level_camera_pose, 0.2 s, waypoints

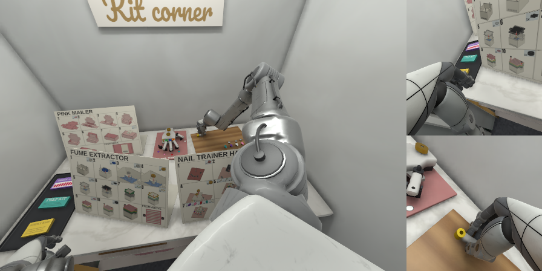R -11 636 736, 0 100 0, -41 0 91, 11, tips 16 37 134, 26 64 136, 6 64 135, -11 44 69. L -412 527 58, 0 100 0, 80 0 -61, 104, tips 9 10 133, 25 -112 135, 6 -113 135, -11 -113 131. Base. Head -53 41. Camera 660, 0 66 75, 100 0 0
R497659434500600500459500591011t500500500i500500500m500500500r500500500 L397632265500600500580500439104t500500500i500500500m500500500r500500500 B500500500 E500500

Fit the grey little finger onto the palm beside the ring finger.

R497653434500600500459500591000t502521493i498488496m499490496r500500495 E501500
